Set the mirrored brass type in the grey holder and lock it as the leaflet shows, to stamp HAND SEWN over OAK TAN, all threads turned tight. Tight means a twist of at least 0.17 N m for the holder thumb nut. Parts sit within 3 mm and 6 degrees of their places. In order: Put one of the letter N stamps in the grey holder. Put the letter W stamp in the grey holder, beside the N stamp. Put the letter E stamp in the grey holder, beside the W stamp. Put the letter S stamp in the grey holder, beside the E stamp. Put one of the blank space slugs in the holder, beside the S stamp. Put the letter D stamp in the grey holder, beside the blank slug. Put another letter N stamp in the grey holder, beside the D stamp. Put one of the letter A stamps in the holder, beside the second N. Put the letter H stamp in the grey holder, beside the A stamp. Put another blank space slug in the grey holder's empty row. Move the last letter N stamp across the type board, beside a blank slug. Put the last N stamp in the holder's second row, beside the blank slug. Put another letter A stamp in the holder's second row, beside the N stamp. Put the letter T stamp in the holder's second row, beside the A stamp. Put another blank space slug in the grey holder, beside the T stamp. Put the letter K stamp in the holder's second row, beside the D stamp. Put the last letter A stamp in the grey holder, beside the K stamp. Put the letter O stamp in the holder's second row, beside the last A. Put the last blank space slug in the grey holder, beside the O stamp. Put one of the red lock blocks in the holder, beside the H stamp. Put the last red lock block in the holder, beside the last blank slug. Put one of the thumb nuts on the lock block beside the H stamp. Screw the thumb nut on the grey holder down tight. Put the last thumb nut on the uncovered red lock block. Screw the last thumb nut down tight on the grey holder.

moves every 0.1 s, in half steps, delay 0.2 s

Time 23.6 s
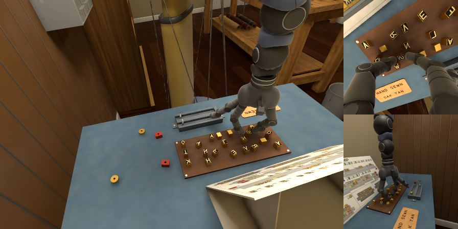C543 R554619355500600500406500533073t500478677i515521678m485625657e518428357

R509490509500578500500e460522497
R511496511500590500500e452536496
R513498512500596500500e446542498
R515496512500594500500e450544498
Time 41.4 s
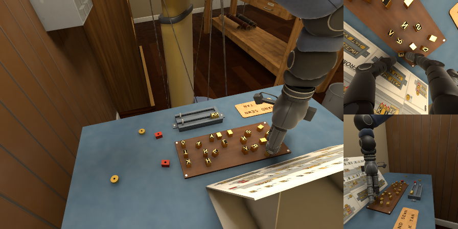C543 R564614333500600500555500584073t500478677i515521678m485625657e483459359

R495492507498398500500e541444491
R493494507500398500500e541452493
R491496509500400500500e545456493
R495494507500400498500
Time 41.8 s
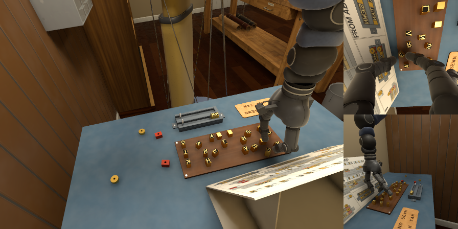C543 R563613334499600500484500599073t500478677i515521678m485625657e489449358

R495494507500400498500
R495496507500398500500
R497496508500398500500
R497496508500398500500e567466498
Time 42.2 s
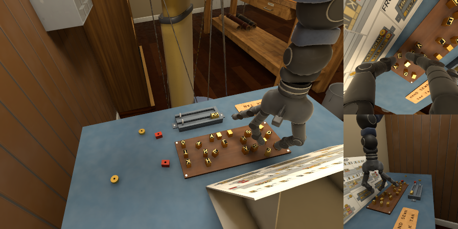C543 R562612335500600500420500560073t500478677i515521678m485625657e499438357

R495498507500404500500e544476499
R495498505500410498500
R493502505500424498500
R497504506500440500500
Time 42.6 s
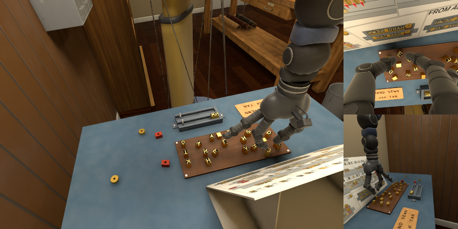C543 R562613336499600500401499489073t500478677i515521678m485625657e512430357

R497508506500462500500
R500510502500480500500
R498508502
hold
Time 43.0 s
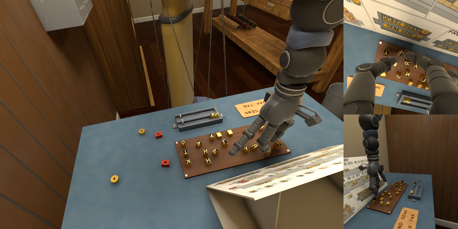C543 R561615337500600500412499452073t500478677i515521678m485625657e520427357

R498498504
hold
hold
R500498502500498500500
R502504500500490500500
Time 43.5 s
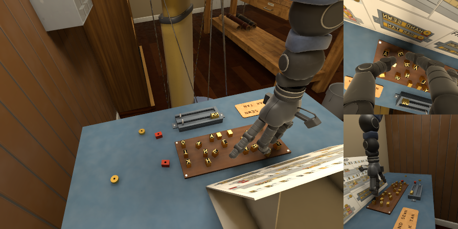C543 R561616336500600500413500451073t500478677i515521678m485625657e520428356

R502510498500484500500
R502514498
R500516500500496498500
R498512502
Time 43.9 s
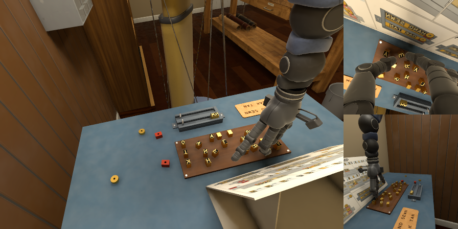C543 R562618336499600500417500445073t500478677i515521678m485625657e523429356

R498508504
R500502502
R500500502
hold
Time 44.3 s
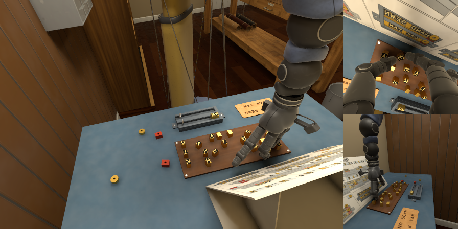C543 R562621336500600500418500443073t500478677i515521678m485625657e523432355

hold
hold
Rt500506500i500494500
hold
hold
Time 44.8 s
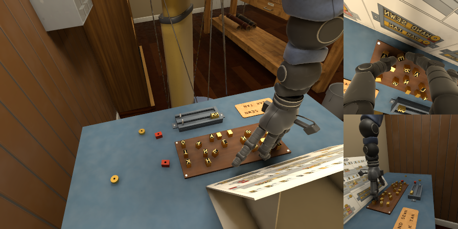C543 R562622336500600500418500443073t500478677i515521678m485625657e523433355

Rt500503500i500496499
Rt500505500i500495499
Rt500506499i500492498
Rt500507498i500491497
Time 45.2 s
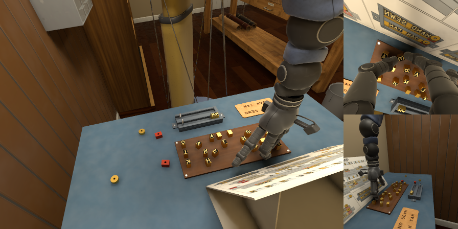C543 R562622336500600500418500443066t500482677i515517679m485625657e523433355

Rt500507497i500489496
Ri500487495
Rt500507496i500486494
hold
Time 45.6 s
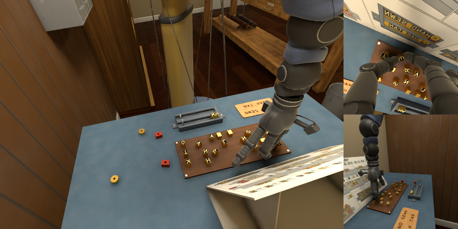C543 R562622336500600500418500443064t500484677i515516679m485625657e523433355

hold
R500480504
R498464504
R497448506500504500500
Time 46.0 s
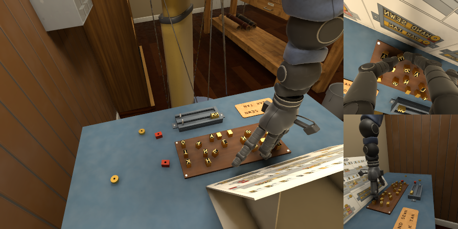C543 R562622336500600500418500443064t500484676i515516678m485625657e523433355

R493440509500514500500
R479448524500538502500
R463466540500566502500
R452482551500584500500e429504506
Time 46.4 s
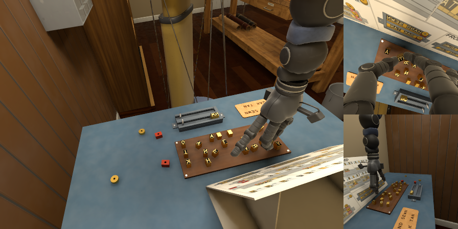C543 R561611337500600500413500451064t500484676i515516678m485625657e519425357

R447490554500592500500e435506506
R447494558502598500500e441508507
R447496558502598502500e451508506
R447496558500598502500e457504507
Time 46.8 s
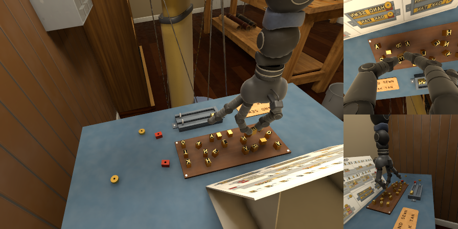C543 R551607347501600500401501513064t500484676i515515678m485625657e505422359

R447496556500596502500e463500508
R445498558502598500500e467498508
R445498558500600500500e473498507
R447500554500594500500e477500505
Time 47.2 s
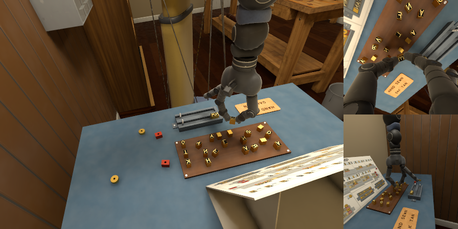C543 R539607360500600500437500577064t500484676i515515678m485625657e496420362

R449502552502590500500
R456508545502578502500
R468516534500558502500
R479520526500538500500
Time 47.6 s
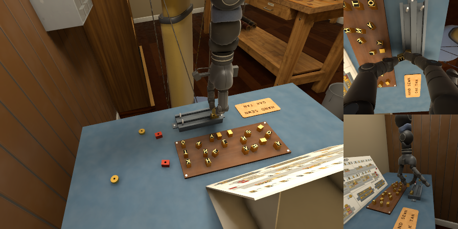C543 R528608371500600500501500600064t500484676i515515678m485625657e490419363

R491518511500518500500
R498512504
R500504502
R500498504
